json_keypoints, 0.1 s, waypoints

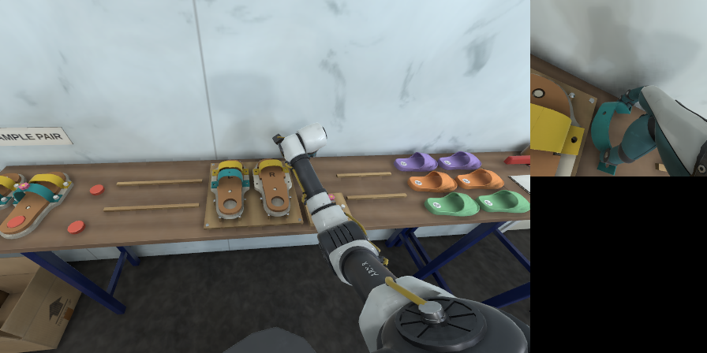R 587 -502 20, -3 -5 -100, 80 -60 0, 79, tips 15 0 125, 24 94 126, 7 95 125, -10 42 57, -21 41 51. Base. Head -30 40. Camera 113 -47 583, 60 -38 -71, -49 -87 5
{"arm": {"points": [591.2, -496.3, 139.7, 547.4, -472.1, 19.8, 626.8, -531.6, 19.9], "thumb": [15.1, 0.1, 124.7], "index": [23.7, 94.0, 126.0], "middle": [6.6, 94.7, 125.4], "ring": [-9.6, 41.8, 56.6], "little": [-21.5, 41.0, 51.4]}, "base": [0.0, 0.0, 0.000], "head": [-0.518, 0.698]}

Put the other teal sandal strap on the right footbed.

{"arm": {"points": [562.3, -534.3, 137.4, 547.0, -483.8, 21.5, 615.0, -534.7, 21.5], "thumb": [15.4, 10.6, 125.3], "index": [23.6, 90.3, 126.6], "middle": [6.5, 88.2, 125.4], "ring": [-9.7, 42.0, 56.4], "little": [-21.1, 41.1, 51.2]}, "base": [0.1, -0.4, -0.001], "head": [-0.515, 0.699]}
